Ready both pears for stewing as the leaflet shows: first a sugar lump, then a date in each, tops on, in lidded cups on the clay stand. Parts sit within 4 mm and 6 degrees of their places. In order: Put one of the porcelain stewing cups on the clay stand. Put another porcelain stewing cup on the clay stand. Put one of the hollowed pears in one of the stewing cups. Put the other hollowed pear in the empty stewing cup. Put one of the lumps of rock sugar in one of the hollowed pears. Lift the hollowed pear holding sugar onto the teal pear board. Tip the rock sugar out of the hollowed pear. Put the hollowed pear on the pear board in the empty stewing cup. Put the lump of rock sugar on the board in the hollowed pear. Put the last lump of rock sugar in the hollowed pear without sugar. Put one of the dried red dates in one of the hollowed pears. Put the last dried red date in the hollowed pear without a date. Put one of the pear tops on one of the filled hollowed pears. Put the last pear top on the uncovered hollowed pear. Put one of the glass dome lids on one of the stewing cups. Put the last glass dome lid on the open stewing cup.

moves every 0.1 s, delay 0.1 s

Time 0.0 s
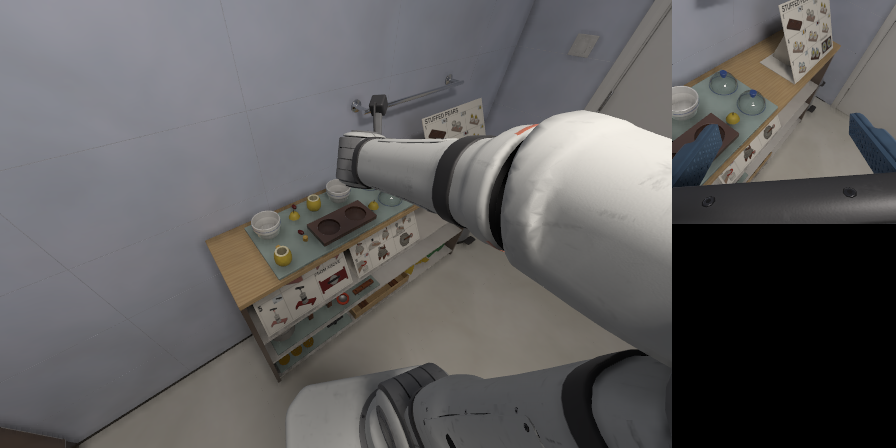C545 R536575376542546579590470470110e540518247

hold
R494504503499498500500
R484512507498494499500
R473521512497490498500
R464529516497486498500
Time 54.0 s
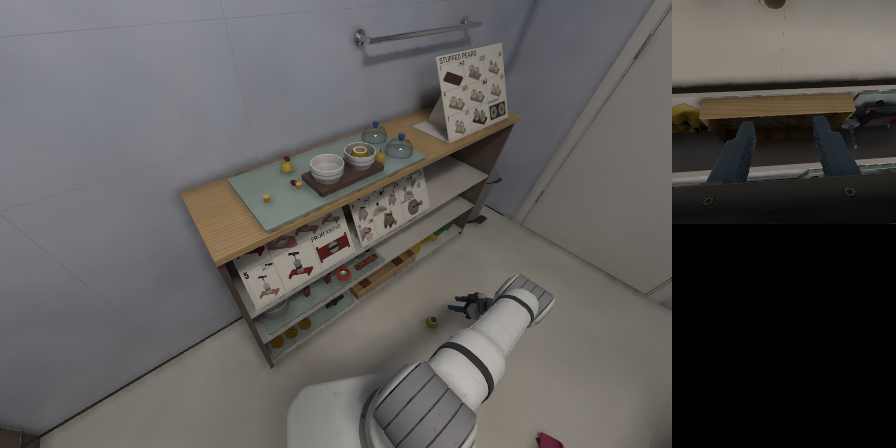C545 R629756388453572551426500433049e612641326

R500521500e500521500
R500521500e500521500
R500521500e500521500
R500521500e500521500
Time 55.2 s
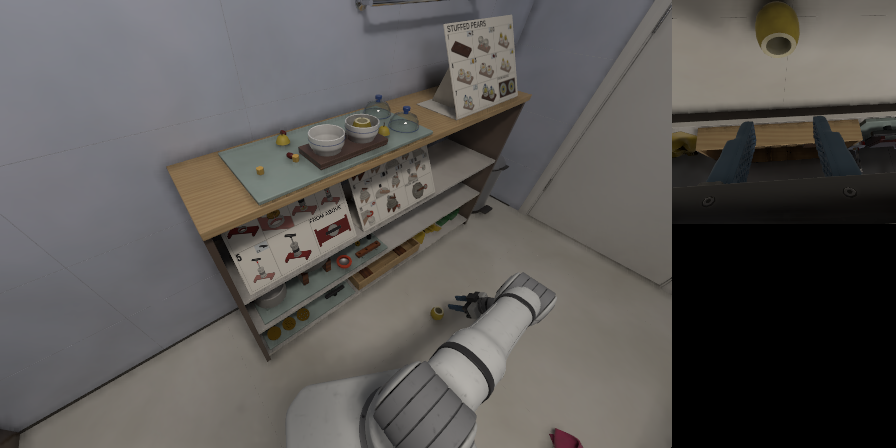C545 R628755388453572551426500433049e612638326

R501500501503497497529
R501500503505495494500
R501500505507492491500
R501500506509490489500
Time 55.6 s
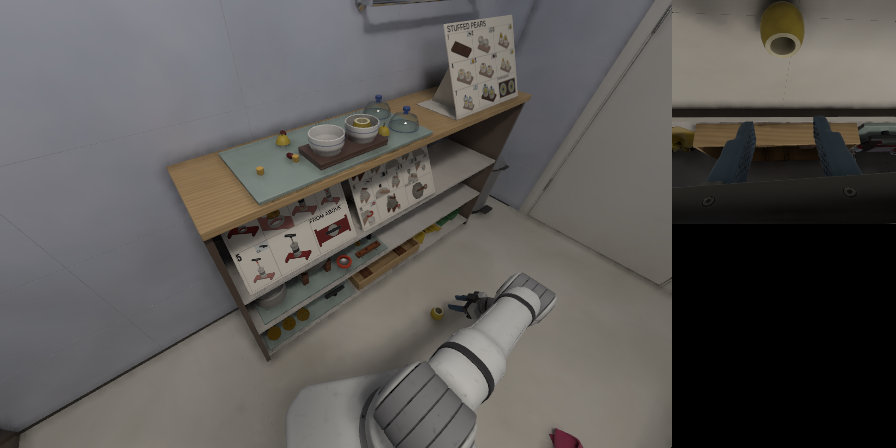C545 R629755389454572552429505430053e612638326

R501501506510489488500
R501501506510489488500
R501501506510489488500
R501501506509489488500
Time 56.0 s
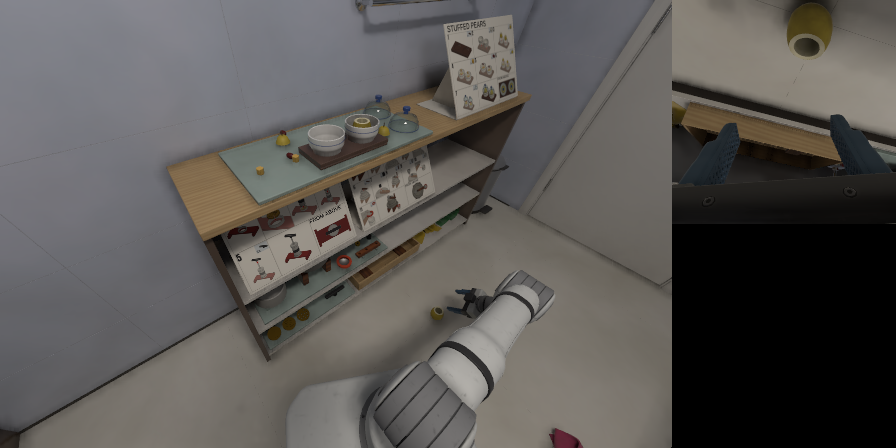C545 R629755391458572555444527422078e611637327

R501502505509489487500
R501502505509489487500
R501502504508489487500
R501502503508489487500
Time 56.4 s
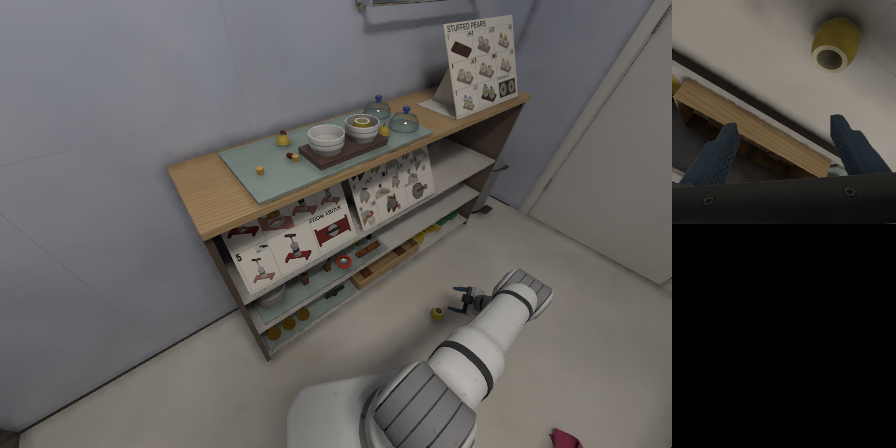C545 R630756394462572558464547419078e610637328

R501502504508489487500
R501503503507489486500
R500503503507489486500
R500503503507488487500
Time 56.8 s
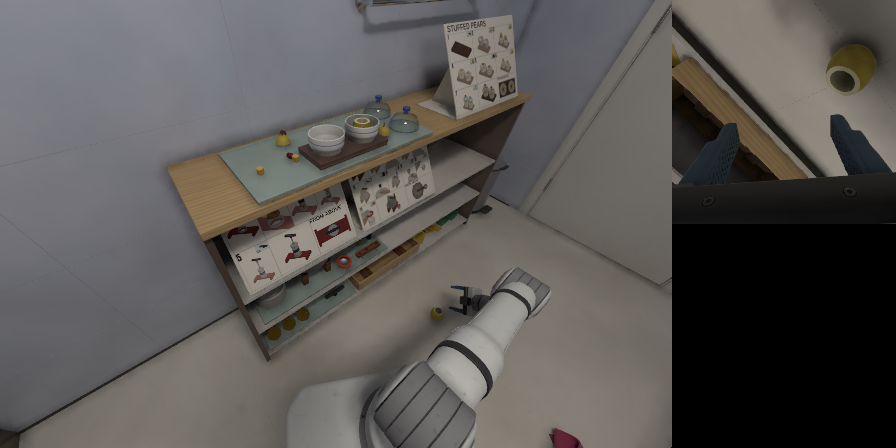C545 R630757395467573560489561421078e610637329

R500504502506488487500
R500504502506489486500
R499504502505489486500
R499505501505488486500
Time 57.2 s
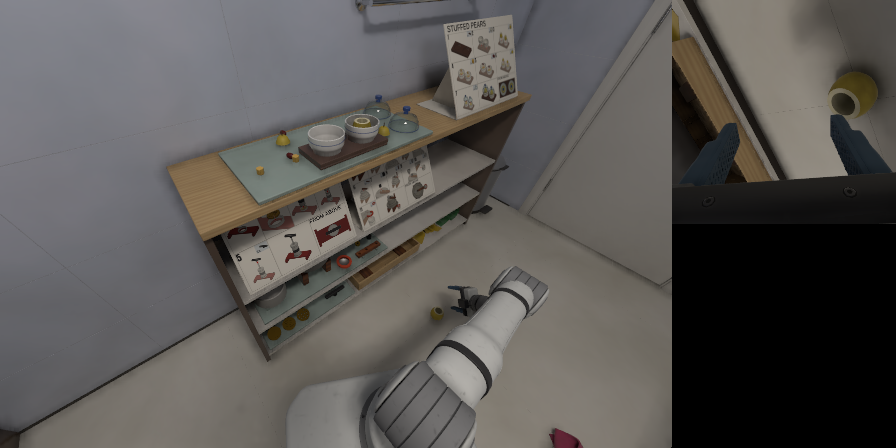C545 R630758396471573562516567428078e609637330

R500505500505488486500
R500506500505488486500
R499506500504488486500
R499506499504488486500
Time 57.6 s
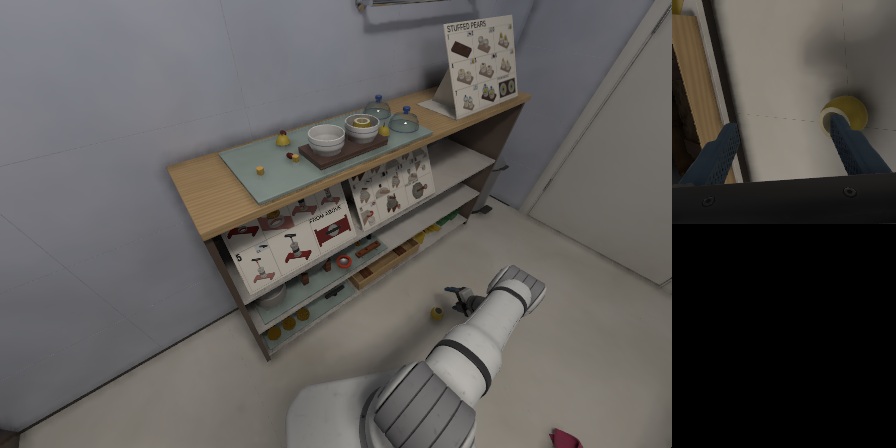C545 R630761397476575562546565439078e608637331

R499506499504487486500
R498507498503487486500
R498507498502487486500
R498507498502487486500
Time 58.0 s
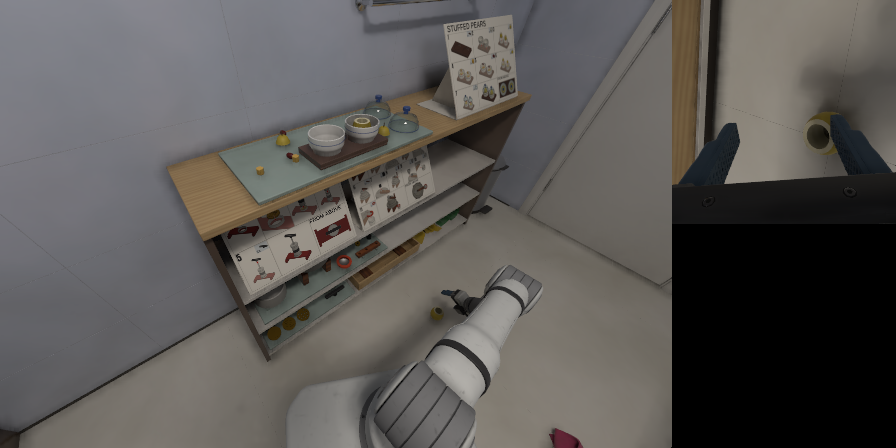C545 R629764396480576561569555453078e607638332

R498508497502487486500
R497508496502487487500
R497508496502487487500
R498508495501487487500
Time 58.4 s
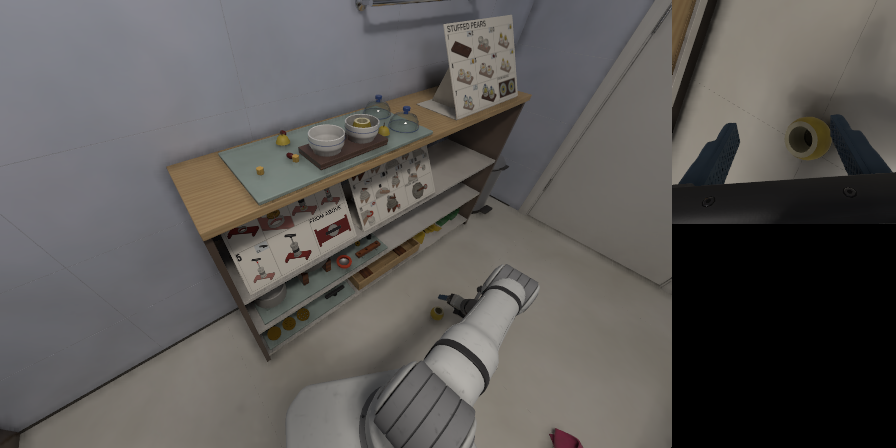C545 R628767395484578560587540470078e606639333

R497508495501486487500
R496509494500486487500
R496510494500486487500
R496510494500486487500
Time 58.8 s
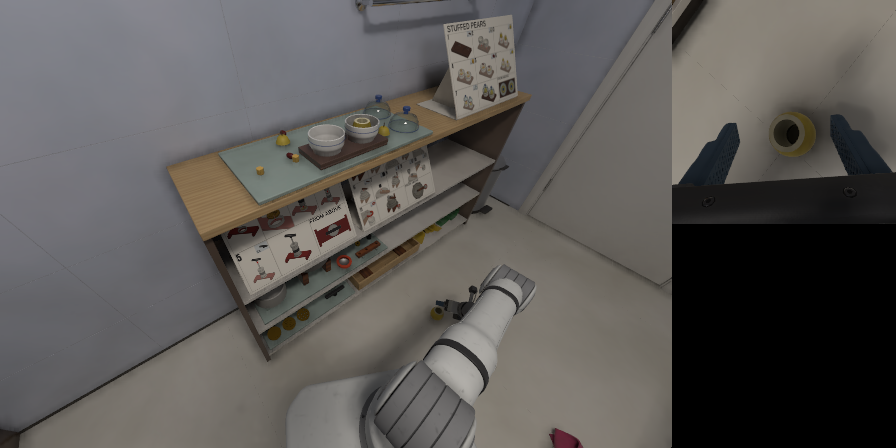C545 R627771392488581558597522490078e605640333

R495510493500486488500
R495509493499486488500
R497507494499489491500
R497505495499493494500
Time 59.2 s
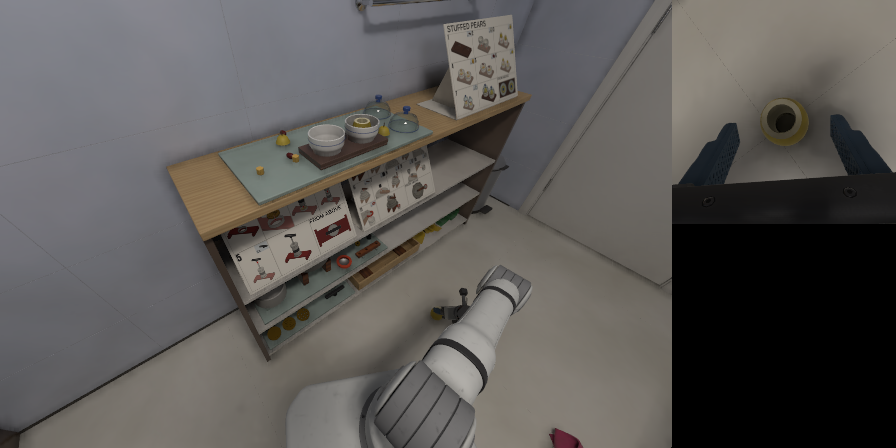C545 R625775390490583555599506508078e604641334

R499503497500496497500
hold
R500499500500500500500
R500499500
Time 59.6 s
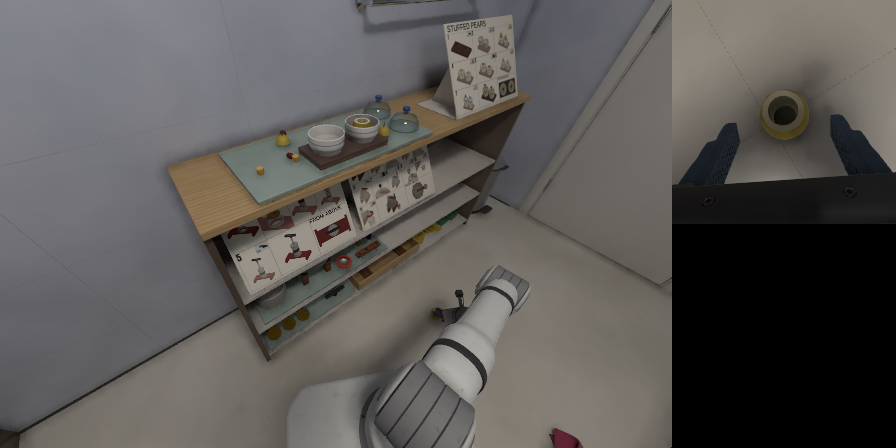C545 R624777389491584554599500516078e604642334

R500501501
R499508505
R498515509
R497520512
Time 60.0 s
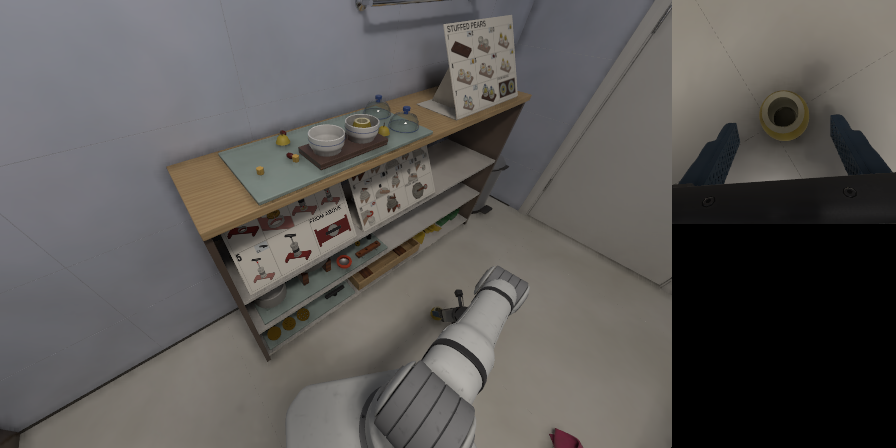C545 R624779390491584554599500516078e602646334

R497521514
R497519512
R499513508
R500506504
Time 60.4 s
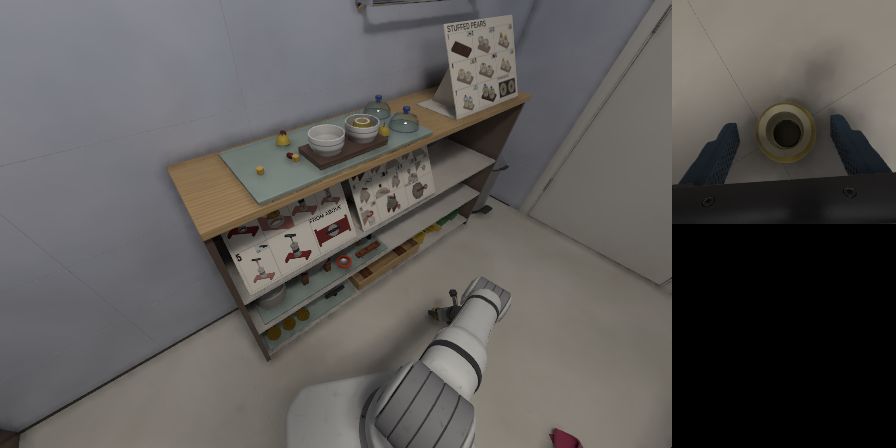C545 R623786395491584554599501516078e598655333

hold
hold
R500500500500500500497
R500500500
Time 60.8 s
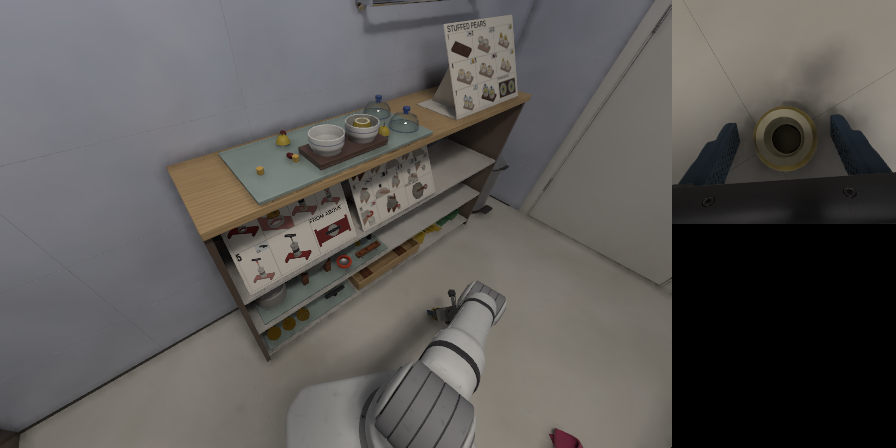C545 R623788396491584554599500516078e597657333

hold
R500500500500500500497
hold
R500500500500500500497
